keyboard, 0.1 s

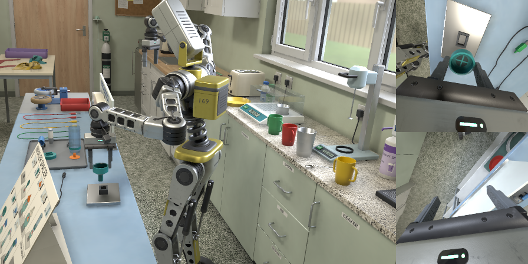R -229 344 2181, 0 100 0, -37 0 -93, 110. L -329 622 1444, 0 100 1, -97 0 -26, 57. Base. Camera 1595, 2 31 95, 100 -6 0

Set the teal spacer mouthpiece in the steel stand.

L> d1 f1 s2 x5
